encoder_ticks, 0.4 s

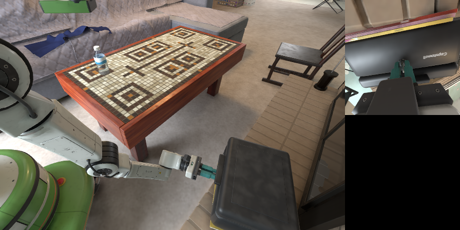R joints -54 9 43 38 -137 -58 -34, 823 80 372, 91 -41 0, 41 91 0, 14. Torso joints 156. Camera 610 -238 1080, 5 70 -71, 100 -6 1
1435,2155,2538,2480,488,1387,1660,14,156

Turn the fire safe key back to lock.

1411,2146,2535,2485,516,1373,1650,58,156
